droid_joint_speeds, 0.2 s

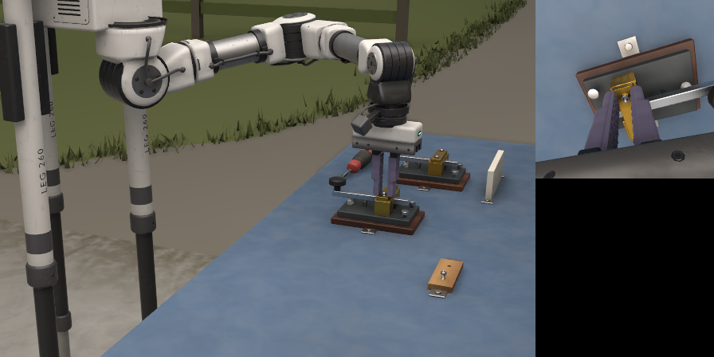R joints -64 98 88 107 82 90 44, 716 85 923, 0 1 -100, -100 -5 0, 14. Torso joints 610. Base. Camera 1183 -1183 1375, -46 83 -31, 87 49 0

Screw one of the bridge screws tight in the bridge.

[0.02, 0.04, 0.04, -0.03, -0.05, -0.02, -2.21, 0.88, 0.004, 0.000, 0.000, 0.00]
